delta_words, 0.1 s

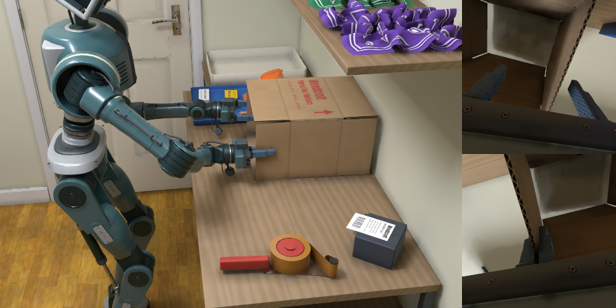R 115 911 1489, 99 0 11, -11 -1 99, 3. L 73 916 1785, 100 1 -6, 6 -1 100, 100. Base. Camera 1828, -1 53 85, 100 1 0

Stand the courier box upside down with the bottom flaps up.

R right 0 tipnear 1 close 3 L down 4 away 6 ccw 1 tipleft 1 B500500500
